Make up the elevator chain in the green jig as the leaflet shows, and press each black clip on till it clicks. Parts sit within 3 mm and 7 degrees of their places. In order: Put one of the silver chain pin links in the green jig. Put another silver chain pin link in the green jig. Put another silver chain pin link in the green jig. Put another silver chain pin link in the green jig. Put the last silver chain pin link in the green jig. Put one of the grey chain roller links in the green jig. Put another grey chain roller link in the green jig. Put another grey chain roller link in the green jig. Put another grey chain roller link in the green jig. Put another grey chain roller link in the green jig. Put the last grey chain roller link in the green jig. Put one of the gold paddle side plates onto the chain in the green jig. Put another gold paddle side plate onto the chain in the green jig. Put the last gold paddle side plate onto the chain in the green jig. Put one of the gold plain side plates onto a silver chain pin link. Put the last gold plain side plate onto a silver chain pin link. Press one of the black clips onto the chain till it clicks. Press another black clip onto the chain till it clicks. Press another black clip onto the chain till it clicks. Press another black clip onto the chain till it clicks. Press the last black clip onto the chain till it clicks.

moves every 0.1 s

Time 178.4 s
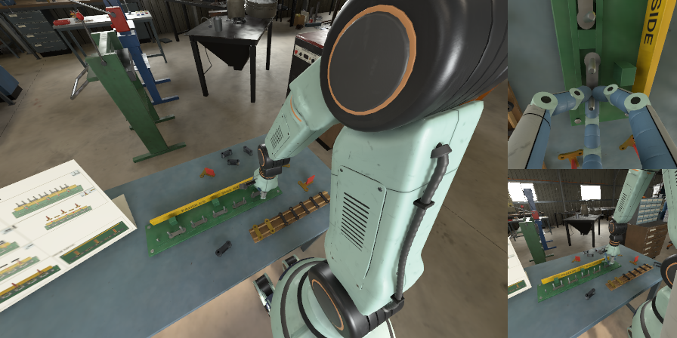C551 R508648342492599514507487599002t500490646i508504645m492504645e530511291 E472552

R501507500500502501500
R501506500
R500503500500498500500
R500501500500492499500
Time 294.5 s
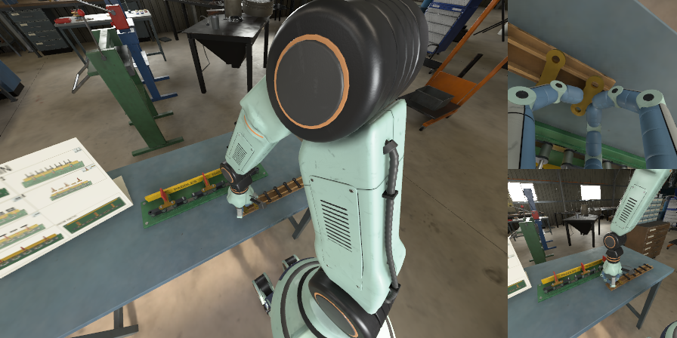C551 R488652325500600500411500454009t500480634i507505632m494506631e518515293 E472552

R500475500
R500477499
R500483500
R500492500
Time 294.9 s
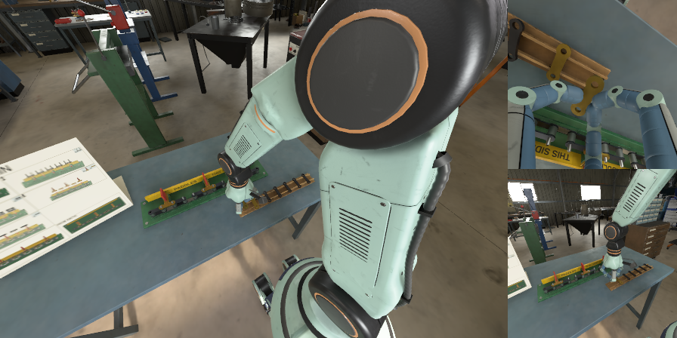C551 R487643325499600500411499454009t500480634i507505632m494506631e524511287 E472552

hold
R500500500
hold
R498500500501498500500
R486498502502491500500
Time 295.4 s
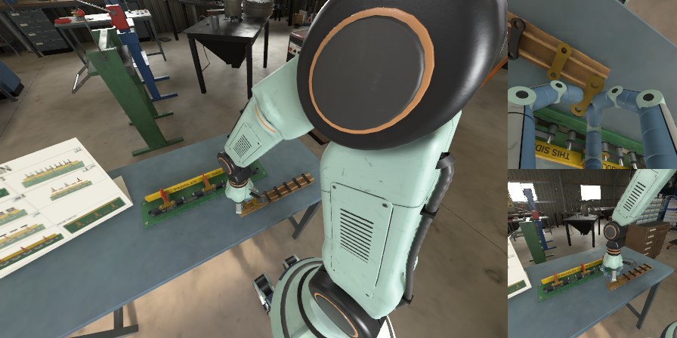C551 R487643325500600500412500453009t500480634i507505632m494506631e524511287 E472552

R472497504502481501500
R462496506504471501500
R457496507506464501500
R457496507506462501500
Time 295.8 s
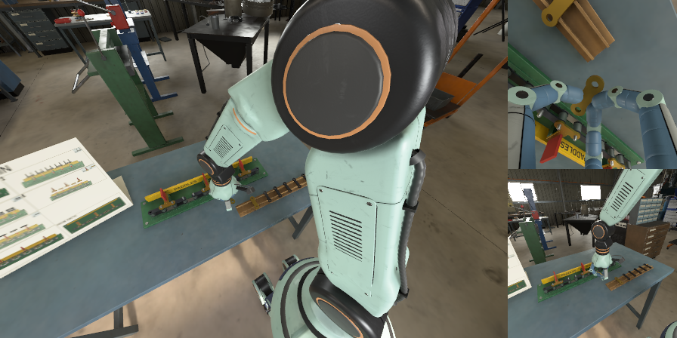C551 R472641327498600506438503422009t500480634i507505632m494506631e518513288 E472552

R459496506506461500500
R461496506507461500500
R460496506508461499500
R459497506508462498500
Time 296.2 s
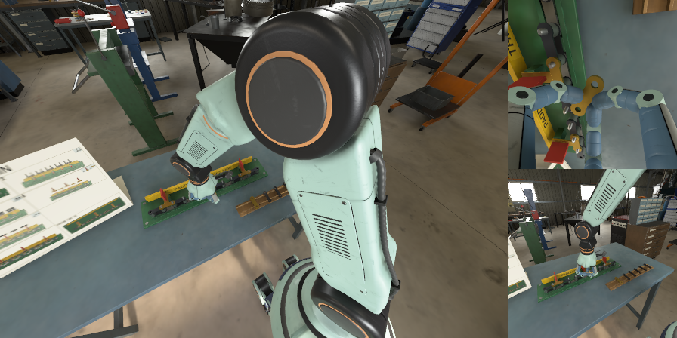C551 R454640331493599513493512401009t500480634i507505632m494506631e510517289 E472552

R458499507508463498500
R463504506507468498500
R469509505506475498500
R482512503504486499500
